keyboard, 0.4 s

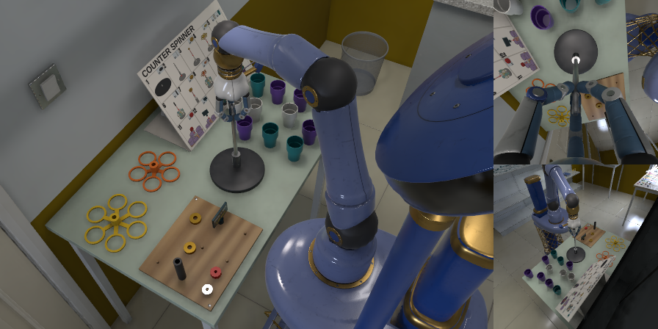R -59 905 863, 0 100 0, 17 0 -98, 6, tips 0 -11 146, 9 5 146, -10 6 146. Base. Camera 1156, -2 79 61, 100 2 0

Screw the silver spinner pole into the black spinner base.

> f2 x6
